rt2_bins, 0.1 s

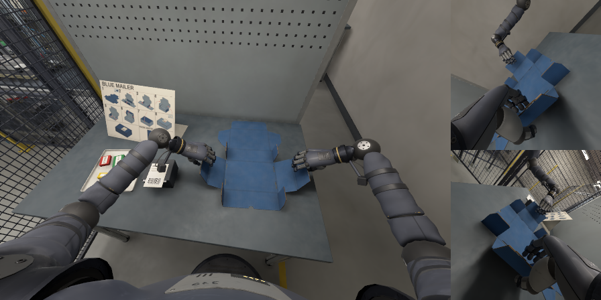R 516 -292 97, 21 18 -96, -5 98 17, 40, tips 15 19 125, 21 74 126, 4 74 126, -13 75 122, -28 77 109. L 515 127 95, 21 -17 -96, 4 98 -17, 40, tips 15 -19 124, 21 -74 125, 4 -74 125, -12 -75 121, -28 -77 110. Base. Head 4 51. Camera 126 6 679, 63 5 -78, 8 -100 0

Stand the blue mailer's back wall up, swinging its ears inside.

0 128 127 136 128 128 128 149 128 128 128 128 128 128 128 128 128 128 128 128 128 128 128 128 129 136 128 128 128 149 128 128 128 128 128 128 128 128 128 128 128 128 128 128 128 128 128 128 128 128
